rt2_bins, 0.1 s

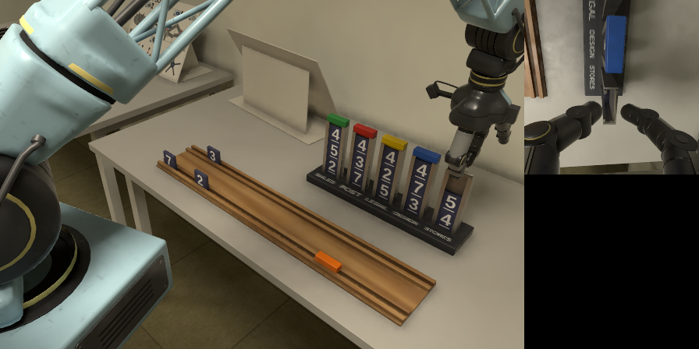R 735 -427 197, 10 -2 -99, 94 -32 11, 22, tips 0 -24 176, 30 117 162, 0 22 178, -30 119 161. Camera -118 -383 678, 74 36 -56, 43 -90 0

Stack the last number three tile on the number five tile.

0 128 128 131 128 128 128 218 128 128 128 128 129 128 128 128 128 128 128 128
